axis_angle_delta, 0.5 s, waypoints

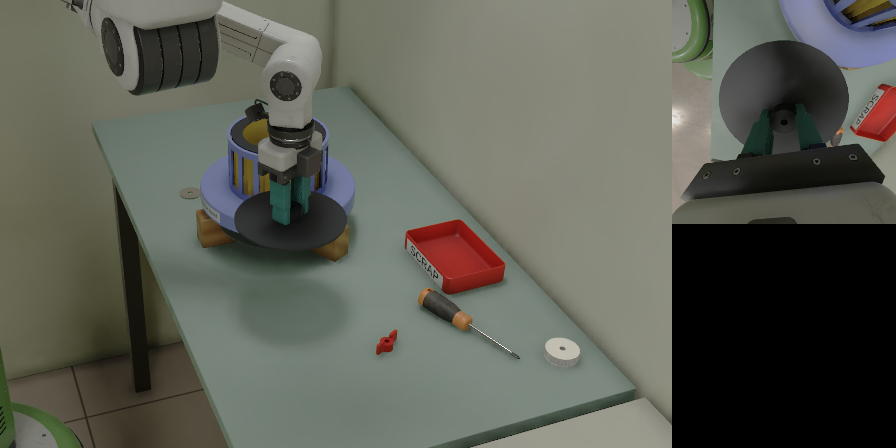R 404 279 181, 1 0 -100, 42 91 1, 33. Base. Camera 760 -981 998, -18 82 -54, 97 24 3

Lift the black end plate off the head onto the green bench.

position: 1.5 -3.8 -11.1; rotation: -0.67 0.66 0.33 0.3; gripper: 2.3
base: 0.0 0.0 0.0
